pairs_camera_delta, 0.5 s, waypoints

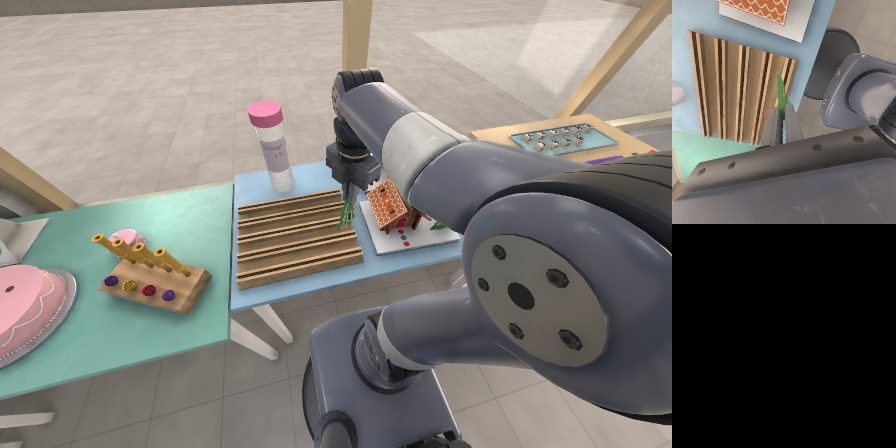R 33 -63 526, -1 60 80, 70 57 -42, 7. Base. Head -14 53. Camera 668, 0 -60 -80

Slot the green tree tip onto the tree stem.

position x=+195 y=-48 z=+37 rotation rx=+0.2 ry=-19.0 rz=-26.2 grip=-2 | base forward=+0 left=+0 turn_left=+0.0
